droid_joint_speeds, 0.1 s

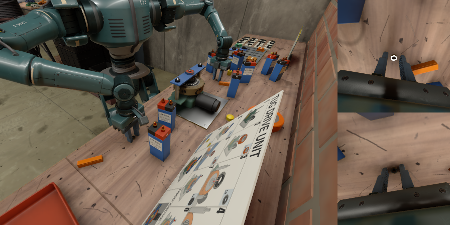R joints 88 44 -113 112 -101 68 -131, 395 -174 872, 0 0 -100, 37 -93 0, 27. L joints 75 100 -104 120 -103 64 121, 271 450 873, 0 0 -100, 99 13 0, 27. Torso joints 438. Base. Camera 789 -304 1315, -62 46 -64, 59 80 1

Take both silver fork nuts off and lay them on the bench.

[0.04, 0.02, 0.02, 0.04, 0.03, 0.04, 0.01, 0.75, 0.02, 0.03, 0.04, 0.02, 0.03, 0.05, -0.03, 0.75, 0.001, 0.000, 0.000, 0.00]
